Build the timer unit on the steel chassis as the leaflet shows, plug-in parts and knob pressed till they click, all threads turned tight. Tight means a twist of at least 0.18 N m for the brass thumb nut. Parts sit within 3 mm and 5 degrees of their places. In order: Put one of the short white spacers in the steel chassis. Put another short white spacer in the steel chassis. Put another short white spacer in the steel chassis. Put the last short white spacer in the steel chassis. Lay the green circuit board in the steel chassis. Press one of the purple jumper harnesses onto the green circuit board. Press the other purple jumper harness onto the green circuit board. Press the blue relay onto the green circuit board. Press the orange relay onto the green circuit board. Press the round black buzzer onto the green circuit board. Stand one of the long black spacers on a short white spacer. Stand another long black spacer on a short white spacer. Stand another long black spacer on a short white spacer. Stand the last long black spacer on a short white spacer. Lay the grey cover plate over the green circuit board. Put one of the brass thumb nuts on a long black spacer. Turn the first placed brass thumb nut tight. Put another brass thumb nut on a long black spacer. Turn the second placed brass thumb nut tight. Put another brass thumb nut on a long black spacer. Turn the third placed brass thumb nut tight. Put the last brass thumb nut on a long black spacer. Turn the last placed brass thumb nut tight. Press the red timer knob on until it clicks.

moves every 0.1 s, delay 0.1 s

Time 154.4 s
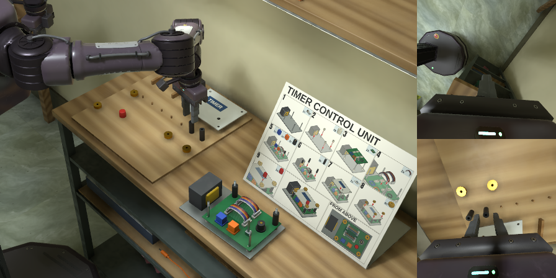C542 R485814617500600500440500580030e478712550 L367798687500600500535500594000e301694679

R500500499
hold
hold
R500508500
R500517500
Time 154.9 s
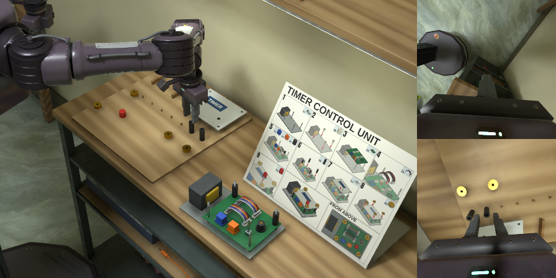C542 R486814617500600500440500580030e477713551 L367798687500600500535500594000e301694679

R500520500
R500516499501500500469
R499509499
R499503499
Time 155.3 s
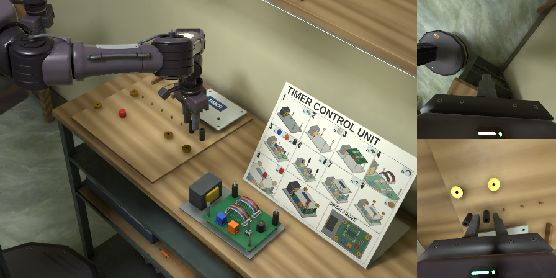C542 R486822617500600500440500580030e477716553 L367798687500600500535500594000e301694679

R499500499500500500500
hold
hold
hold
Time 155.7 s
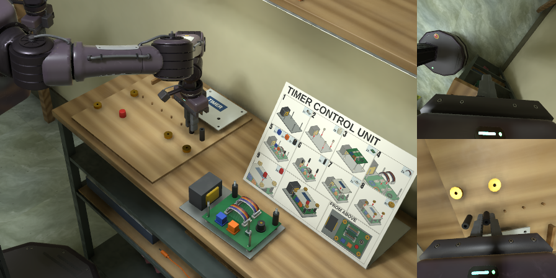C542 R486823617500600500440500580014e477716553 L367798687500600500535500594000e301694679

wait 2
R499485499
R500471497
R501461491
R501456484500499500500
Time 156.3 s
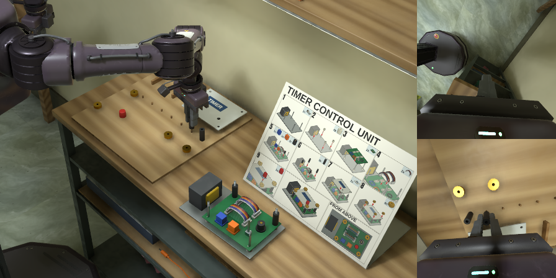C542 R486814616500600500440500580014e478712548 L367798687500600500535500594000e301694679

R503458473500498500500e503480472 Le503501501
R505466462499497501500
R506478455499497501500
R506488450500497500500
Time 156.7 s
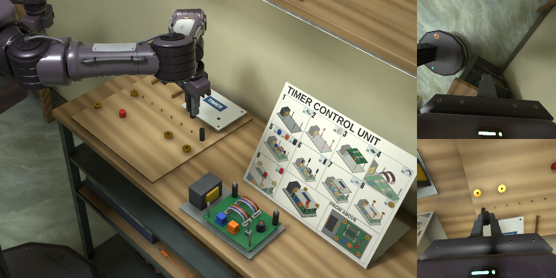C542 R488798603500600500438500578014e478705531 L367798687500600500535500594000e301694679

R507495448500497500500
R507498448500497500500
R507499448499497500500
R507500448499498500500
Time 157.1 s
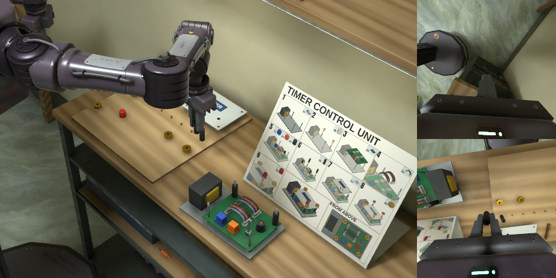C542 R491796580500600501434499575014e472707509 L367798687500600500535500594000e301694679

R507500449500498500500
R506499449500497500500
R507499448500497499500e475510465
R506500448499497500500
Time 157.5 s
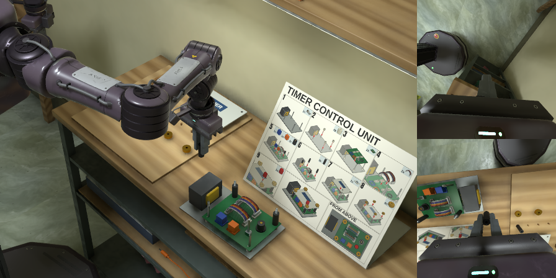C542 R494796560500600501432499573014e465710495 L367798687500600500535500594000e301694679

R506499450499497500500
R506499452e478494477
R504500460500498500500e482490483
R503501471500498500500e488490489
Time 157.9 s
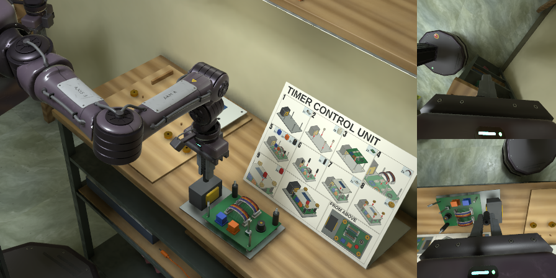C542 R497796538500600500429500570014e453711481 L367798687500600500535500594000e301695679

R502504485e496493497
R500506496e502496500
R499504501e503498502
hold
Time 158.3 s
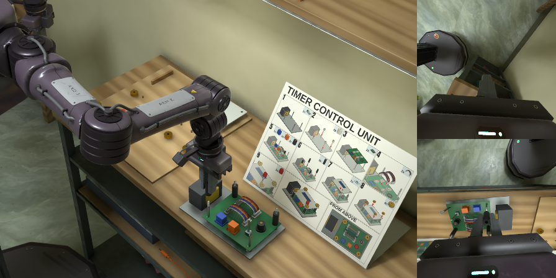C542 R498798530500600500428500569014e449708479 L367798687500600500535500594000e301695679

hold
hold
hold
hold
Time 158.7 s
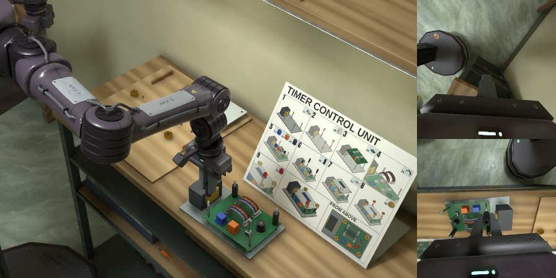C542 R498798530500600500428500569014e449708479 L367798687500600500535500594000e301695679

hold
R498499501
hold
hold
hold
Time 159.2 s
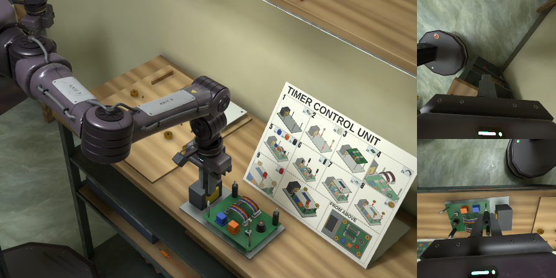C542 R498798530500600500428500569014e449708479 L367798687500600500535500594000e301695679

R499508499
R499517499
R500518500
R500515500
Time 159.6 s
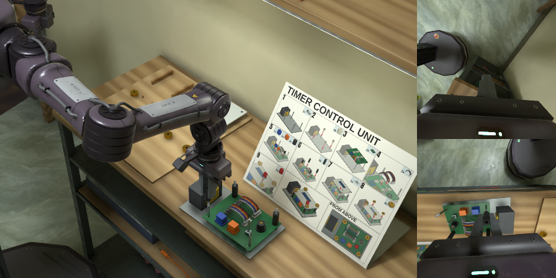C542 R498804530500600500428500569014e451708480 L367798687500600500535500594000e301695679

R498514500
R498512500500500499500
R499506499
hold
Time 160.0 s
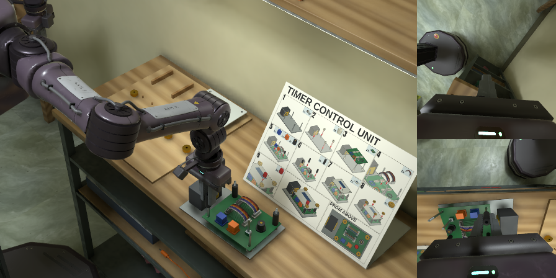C542 R498809530500600500428500569014e452708481 L367798687500600500535500594000e301695679

hold
hold
R499500500
R500497500
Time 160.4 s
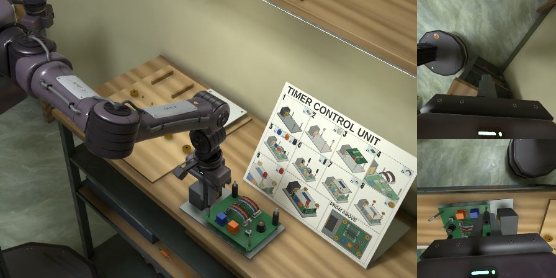C542 R498809530500600500428500569014e452708481 L367798687500600500535500594000e301695679

hold
hold
R498499500
R498501500
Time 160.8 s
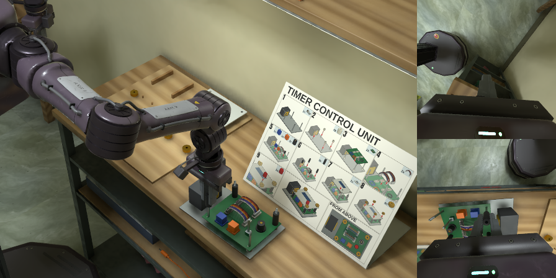C542 R498808530500600500428500569014e452708481 L367798687500600500535500594000e301695679

R499503500
R499503499
hold
hold
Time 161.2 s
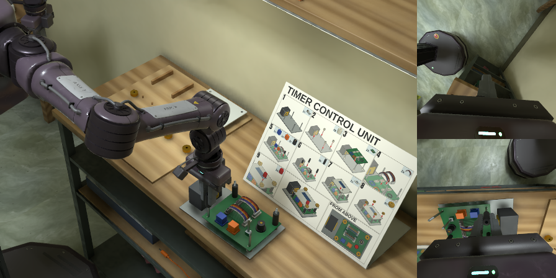C542 R498809530501600500428500569014e452708481 L367798687500600500535500594000e301695679

R500500499
R500497499
hold
hold
R499499500
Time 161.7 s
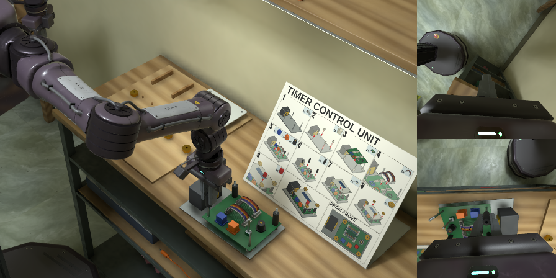C542 R498808530500600500428500569014e452708481 L367798687500600500535500594000e301695679

R499501500
R499503500
R499503500
hold
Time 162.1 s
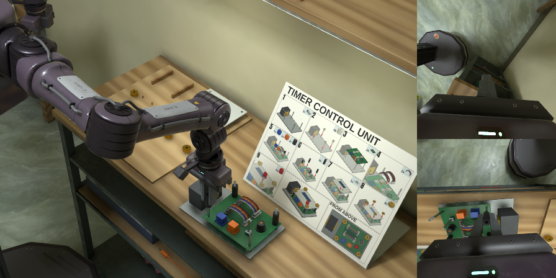C542 R498809530500600500428500569014e452708481 L367798687500600500535500594000e301695679

hold
hold
R498500500
R498497500
hold
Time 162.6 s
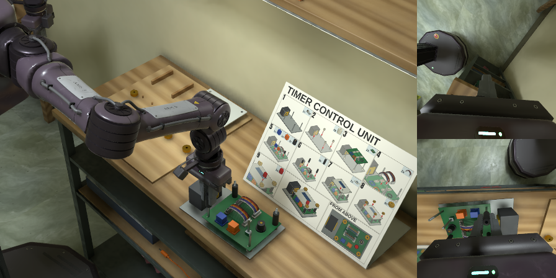C542 R498808530500600500428500569014e452708481 L367798687500600500535500594000e301695679

hold
R498499500
R498501499
R499503499
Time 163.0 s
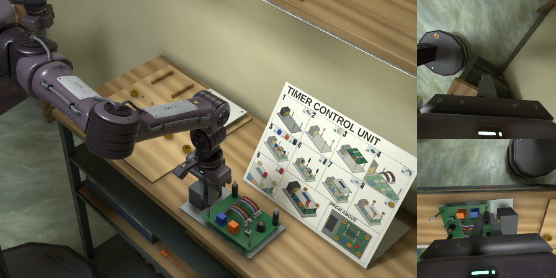C542 R498808530500600500428500569014e452708481 L367798687500600500535500594000e301695679

R499503500
hold
hold
hold
R499509499
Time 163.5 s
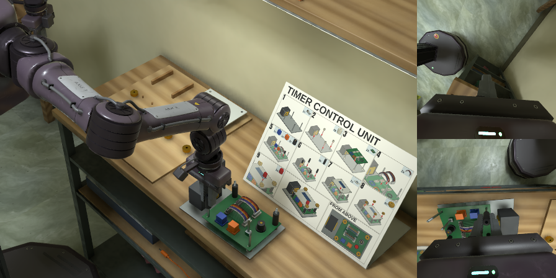C542 R498809530500600500428500569014e452708481 L367798687500600500535500594000e301695679

R499519500
R499520500
R499516500500500500510
R498509500500500500507
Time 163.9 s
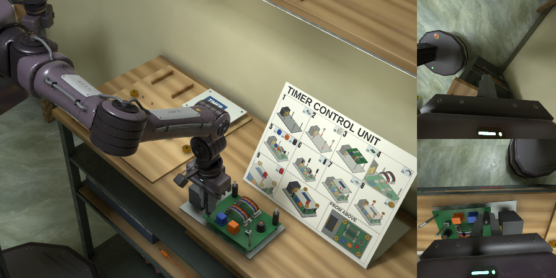C542 R498816530500600500428500569014e455708483 L367798687500600500535500594000e301695679

hold
hold
hold
hold
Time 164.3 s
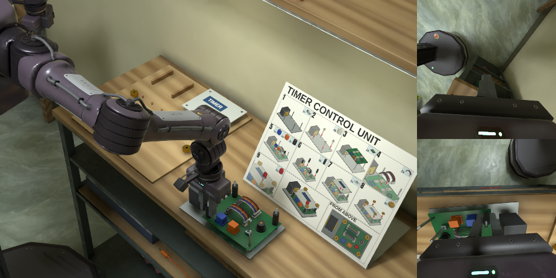C542 R498819530500600500428500569021e456708484 L367798687500600500535500594000e301695679

R499500499
hold
R499499500
hold
